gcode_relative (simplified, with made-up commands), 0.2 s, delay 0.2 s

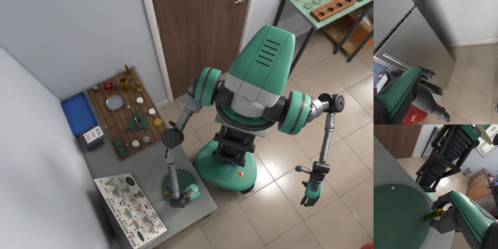R 436 -150 82, 1 -1 -100, -91 42 -1, 20, tips 15 31 124, 24 66 126, 6 67 126, -10 40 66, -22 39 60. L 234 441 119, -1 0 -100, -98 -17 1, 96, tips 15 12 123, 21 -106 124, 4 -106 125, -13 -107 122, -28 -104 102. Base. Camera 619 -23 1609, -35 -18 -92, -35 94 -5

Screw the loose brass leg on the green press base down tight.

T1 G91 G1 X0.1 Y-0.4 Z-0.2 A0.0 B-0.1 C-22.8 S12.4
T1 M100 (thumb) 0.7 3.8 -2.0
T1 M100 (index) -0.6 -5.1 -1.7
T1 M100 (middle) 0.0 -3.5 -1.2
T1 M100 (ring) 0.0 0.0 -1.0
T1 M100 (little) 0.7 0.5 -1.6
